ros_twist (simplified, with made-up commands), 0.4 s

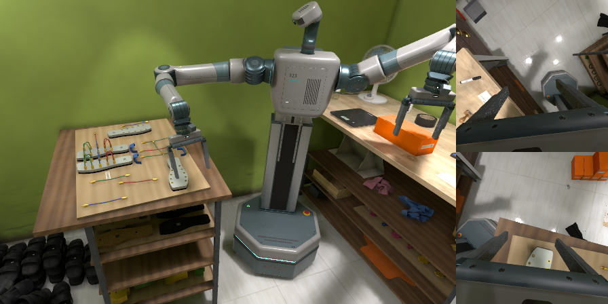R 513 -450 127, 20 24 -95, 57 -82 -9, 128. L 472 381 370, 0 0 -100, 0 -100 0, 128. Base. Camera 1527 -204 833, -86 -9 -51, -12 99 4

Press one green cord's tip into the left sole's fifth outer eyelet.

right_twist: {linear: {x: -0.242, y: -0.277, z: 0.004}, angular: {x: -0.61, y: 0.52, z: -0.03}}
right_gripper: {position: 0.128}
left_twist: {linear: {x: 0.000, y: -0.001, z: 0.000}, angular: {x: 0.00, y: 0.00, z: 0.00}}
left_gripper: {position: 0.128}
cmd_vel: {linear: {x: 0.000, y: 0.000}, angular: {z: 0.000}}
